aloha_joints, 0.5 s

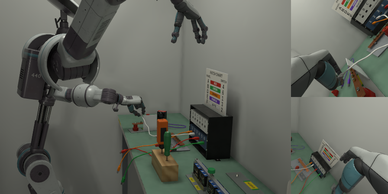R joints 19 122 22 123 108 -66 43, 500 -334 1457, 0 0 -100, 100 0 0, 119, tips 21 -14 152, 30 130 154, 6 130 155. L joints 28 58 -43 133 -13 -61 50, 600 243 988, 57 24 -79, -81 32 -49, 0, tips 21 -43 153, 24 -71 155, 9 -55 79. Torso joints 544. Base. Camera -346 -1419 1470, 50 85 -19, 86 -50 2
[0.491, 1.020, -0.753, 2.323, -0.231, -1.072, 0.871, 0.00, 0.021, -0.043, 0.153, 0.024, -0.071, 0.155, 0.009, -0.055, 0.079, 0.338, 2.130, 0.383, 2.145, 1.884, -1.149, 0.757, 1.00, 0.021, -0.014, 0.152, 0.030, 0.130, 0.154, 0.006, 0.130, 0.155, 0.544, 0.000, 0.000, 0.000]

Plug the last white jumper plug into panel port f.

[0.499, 1.024, -0.748, 2.337, -0.216, -1.084, 0.862, 0.00, 0.023, -0.056, 0.149, 0.027, -0.057, 0.150, 0.008, -0.055, 0.079, 0.338, 2.130, 0.383, 2.145, 1.884, -1.149, 0.757, 1.00, 0.021, -0.014, 0.152, 0.030, 0.130, 0.154, 0.006, 0.130, 0.155, 0.544, 0.000, 0.000, 0.000]
